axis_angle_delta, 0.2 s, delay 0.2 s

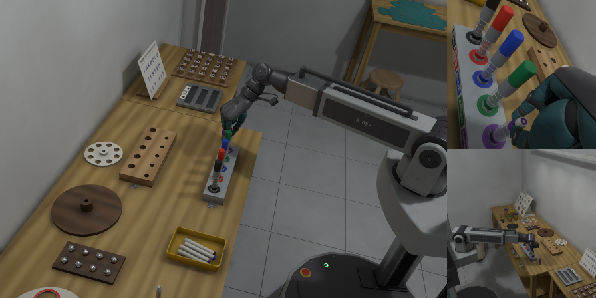R 599 -241 104, 0 0 -100, 81 59 0, 0, tips 14 42 120, 21 62 123, 7 33 70, -8 29 64, -17 31 57. Camera 711 992 1021, -6 -78 -62, -99 -3 13

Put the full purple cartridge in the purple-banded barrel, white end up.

position: 0.0 0.0 -0.9; rotation: -0.66 0.75 0.06 0.5; thumb: 0.1 -0.4 0.1; index: -0.5 0.4 0.0; middle: 0.0 0.0 0.1; little: 0.0 0.0 0.0
